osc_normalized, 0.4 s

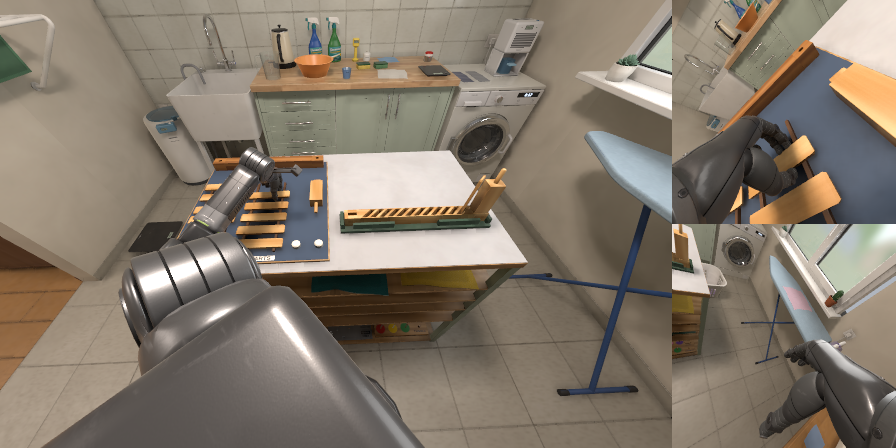R 315 -438 1194, 0 0 -100, 100 0 0, 96, tips 15 -12 123, 21 106 124, 4 106 125, -13 107 122, -28 104 102. L 301 668 877, -7 8 -99, -64 -77 -2, 27, tips 15 -26 124, 24 -68 125, 7 -68 125, -10 -40 64, -21 -39 58. Base. Head 48 48. Camera 52 59 1412, 43 50 -75, 74 -67 -1

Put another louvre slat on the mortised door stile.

[0.000, 0.000, 0.000, 0.000, 0.000, 0.000, -1.00, 0.000, 0.000, 0.000, 0.000, 0.000, 0.000, 0.000, 0.000, 0.000, 0.000, 0.000, 0.000, 0.000, 0.000, 0.000, 0.092, -0.104, 0.224, -0.116, -0.061, -0.048, 0.75, 0.000, -0.012, -0.005, -0.004, 0.008, -0.002, -0.003, 0.008, -0.002, 0.001, 0.001, -0.027, -0.002, -0.002, -0.017, 0.000, 0.000, 0.000, 0.000, 0.000]
